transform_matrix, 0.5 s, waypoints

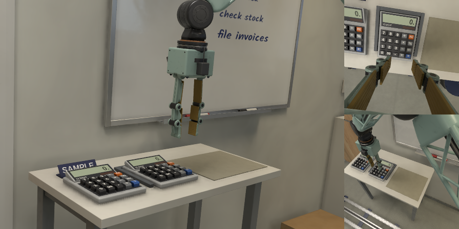R 852 -334 968, 0 0 -100, -100 0 0, 60. Base. Camera 1763 560 1248, -68 -71 -19, -73 68 8
matrix: -0.001 -1.000 0.000 0.852 -1.000 0.001 0.001 -0.334 -0.001 0.000 -1.000 0.968; gripper: 0.060
base: 0.000 0.000 0.000

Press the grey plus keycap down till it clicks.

done
